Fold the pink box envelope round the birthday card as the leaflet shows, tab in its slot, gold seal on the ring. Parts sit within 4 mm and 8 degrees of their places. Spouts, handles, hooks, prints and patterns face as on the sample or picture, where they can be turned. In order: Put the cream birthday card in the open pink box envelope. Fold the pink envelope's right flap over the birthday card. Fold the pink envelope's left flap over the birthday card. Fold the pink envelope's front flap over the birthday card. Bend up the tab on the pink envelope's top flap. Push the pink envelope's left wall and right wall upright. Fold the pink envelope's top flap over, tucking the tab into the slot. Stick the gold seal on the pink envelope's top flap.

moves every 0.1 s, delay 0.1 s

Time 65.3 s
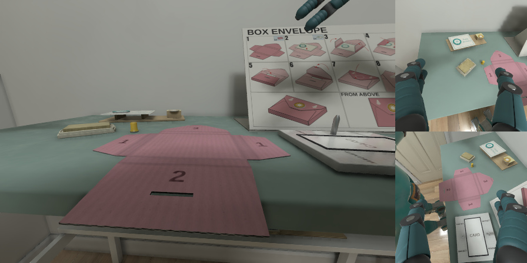C514 R542468291424564511522509597126t500425646i512574647m488574647e630490274 L423471295525556579596494473126t500575645i512426647m488426647e363485214 E489514

hold
R500497500e503495496 L500497500
R500491499e506485491 L500490500e500493501
R500483499e507475488 L500482499501500500500e501486502
R500477500501500500500e507469489 L500476499e501480501
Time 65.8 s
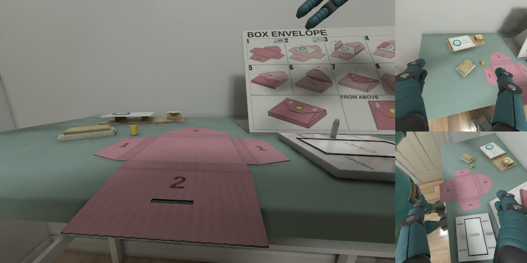C514 R541466291424564511522509597126t500425646i512574647m488574647e632485271 L423467295525556579596494473126t500575645i512426647m488426647e363483214 E489514

R501473500e506466490 L500473500e500474501
R500474500e504470492 L500475500e500475500
R500478500e503474493 L500478500e501478499
R500478500e503474492 L500478500e501478498
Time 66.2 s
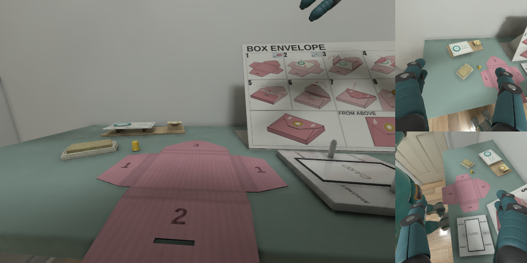C514 R541462294424564513523507597126t500425646i512574647m488574647e634479269 L423463299526556579596494472126t500575645i512426647m488426647e362479218 E489514

R500479500e503473491 L500479500e501477497
R500484500e503477490 L500484500e501481495
R500492501499500500500e503485491 L500493501499500500500e502488495
Re501493495 L500500501
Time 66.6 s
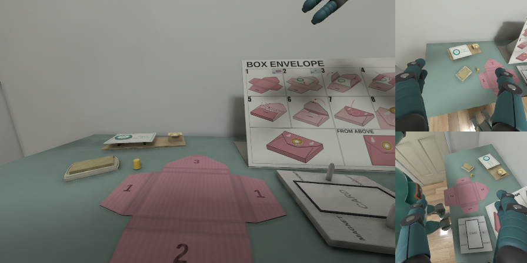C514 R536469292424564512522508597126t500425646i512574647m488574647e630483263 L418471297526556579596494472126t500575645i512426647m488426647e357485215 E489514

R500501501
hold
hold
hold
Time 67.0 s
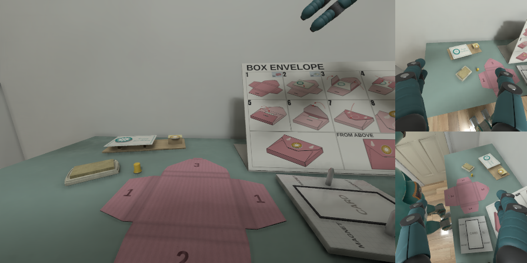C514 R540468292424564511521509597126t500425646i512574647m488574647e635482263 L422470295525556579596494474126t500575645i512426647m488426647e363485212 E489514

hold
L499500502499499499500
L497501505498499498500
L495502508497498496500e501504507
L494502511496497494500e502506511
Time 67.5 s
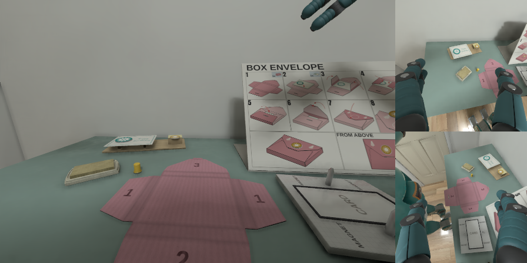C514 R540468292424564511521508597126t500425646i512574647m488574647e635482264 L421471297525558578597490476126t500575645i512426647m488426647e363485213 E489514

L493504515494497493500e502505513
L492506519493496492500e502504515
L491509522491495490500e503503517
L491511524489495490500e504504521
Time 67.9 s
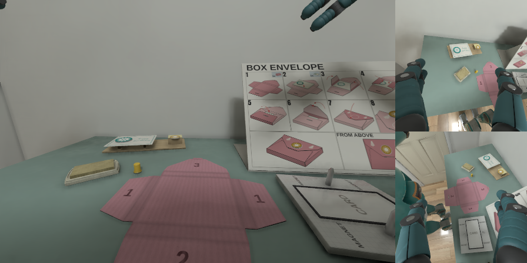C514 R540468292424564511521509597126t500425646i512574647m488574647e635482264 L417474305529562573595475483126t500575645i512426647m488426647e364487219 E489514

L492513526488494490500e505503524
L493517528487494490500e507502526
L495519530485494491500e508501529
L497522530484493492500
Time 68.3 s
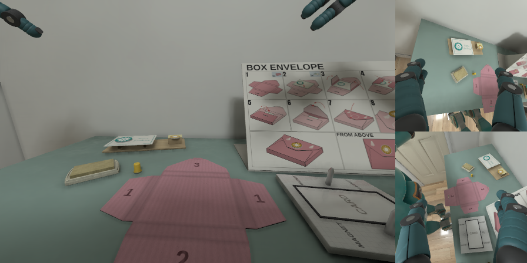C514 R540468292424564511521508597126t500425646i512574647m488574647e635482264 L414481317534572561591459498126t500575645i512426647m488426647e367488231 E489514

L499524530483493493500
L501525529483493495500
L502525527483493497500e512491530
L502525525482492498500e512486529
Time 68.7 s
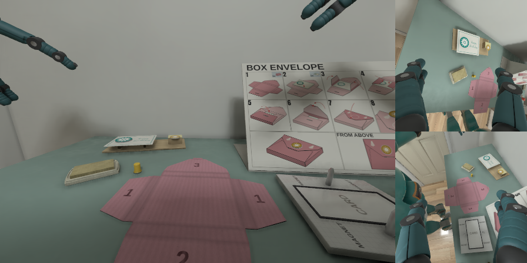C514 R540468292424564511521508597126t500425646i512574647m488574647e635482264 L414493329535583544586453519126t500575645i512426647m488426647e372486245 E489514

L501523523483491500500e514485530
L500521521483491503500e516486529
L497518518484491505500e516482527
L495515516485490506500e516481524
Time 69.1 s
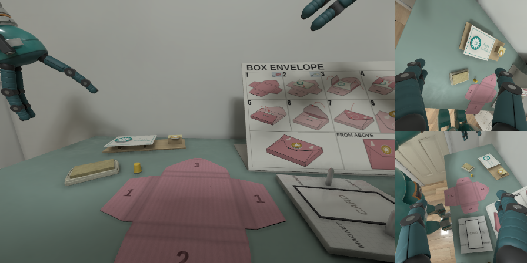C514 R540468292424564511521508597126t500425646i512574647m488574647e635482264 L414502338528593524583464542126t500575645i512426647m488426647e378479258 E489514

L493511513487490506500e515480521
L491507511489490507500e515480519
L490503509490490508500e515481517
L488500508492490509500e514481515
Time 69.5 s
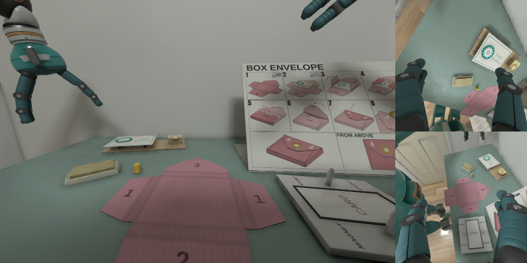C514 R540468292424564511521508597126t500425646i512574647m488574647e635482263 L410506343516598510578481560126t500575645i512426647m488426647e385470267 E489514

L488497506493491508500e513482512
L488494505495492507500e511483509
L489494504496493506500e510486508
L491495502497494506500e508489507
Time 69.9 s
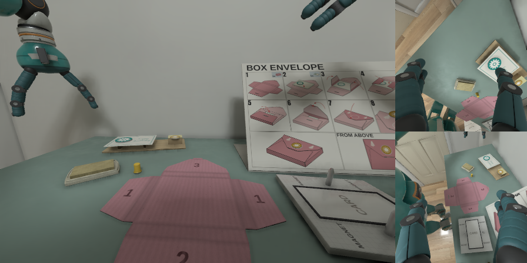C514 R540468292424564511521508597126t500425646i512574647m488574647e635482264 L405504345505600502571495571126t500575645i512426647m488426647e390463272 E489514

L493495502498495505500e506492504
L495496501499497503500e503494501
L497498500
L499499500500499500500
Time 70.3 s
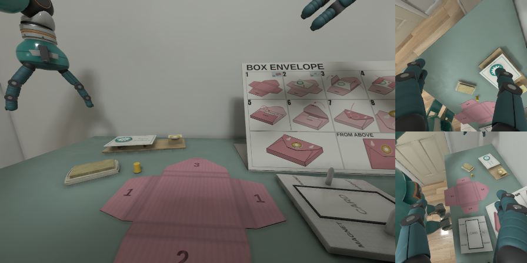C514 R540468292424564511521508597126t500425646i512574647m488574647e634482264 L402502345500600500567500574126t500575645i512426647m488426647e392460273 E489514

hold
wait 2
B500501499
B499503496
B498507491
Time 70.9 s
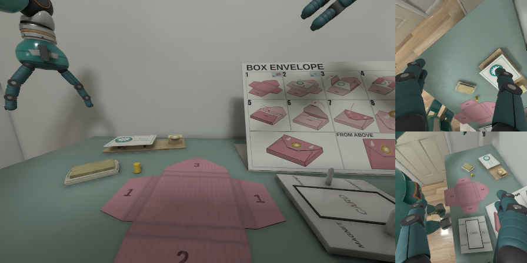C514 R540468292424564511522509597126t500425646i512574647m488574647e634482263 L402503346500600500567500574126t500575645i512426647m488426647e392460273 E489514

B496511486
B495515481
B494519475
B493523471
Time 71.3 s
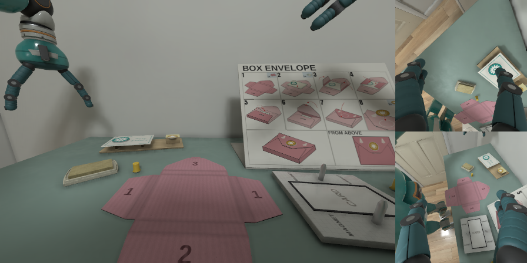C514 R539470288424564513524509597126t500425646i512574647m488574647e632484255 L402505345500600500568500573126t500575645i512426647m488426647e390462273 E489514

B491526467
B491528463
B490531460
L500500501 B490534457
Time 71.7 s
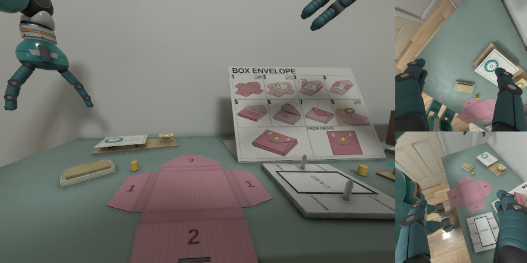C514 R540467289425564514526508596126t500425646i512574647m488574647e632481253 L405502348500600500570500572126t500575645i512426647m488426647e391459277 E489514

B489535455
B489536453
B489538451
B489538451
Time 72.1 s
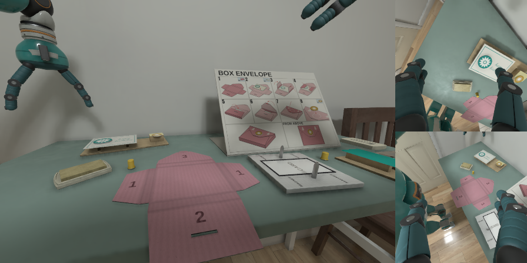C513 R543467289425564515526508596126t500425646i512574647m488574647e634481253 L407502349500600500570500571126t500575645i512426647m488426647e393459279 E489514

B489538451
B489537452
B489537453
B489535455
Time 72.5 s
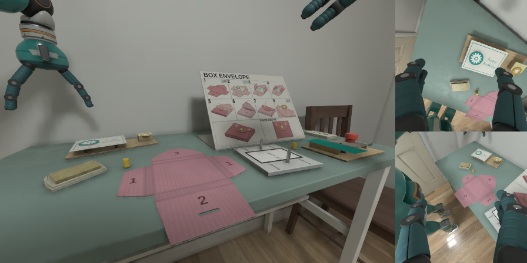C514 R540470286425564515526508596126t500425646i512574647m488574647e631483250 L404504346500600500570500571126t500575645i512426647m488426647e390461275 E489514

B489533457
B490531460
B491529463
B492526467
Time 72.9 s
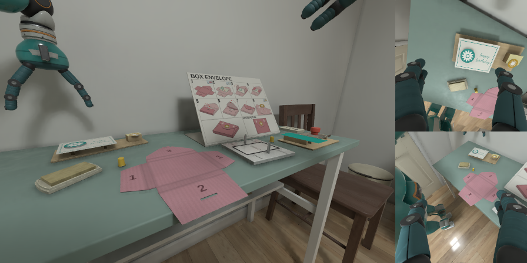C514 R536467285425564514525508597126t500425646i512574647m488574647e629480251 L400501344500600500569500572126t500575645i512426647m488426647e387459272 E489514

B493522471
B494519475
B495515480
B496511486
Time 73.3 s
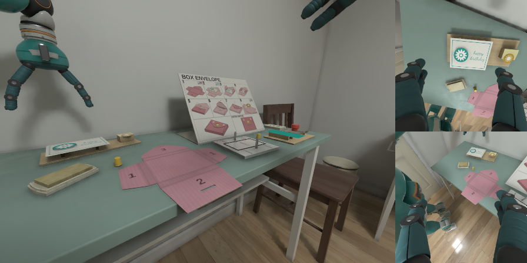C514 R543469289424564513524508597126t500425646i512574647m488574647e636483257 L406504347500600500569500573126t500575645i512426647m488426647e394461275 E489514

B498507491
B499503496
hold
hold
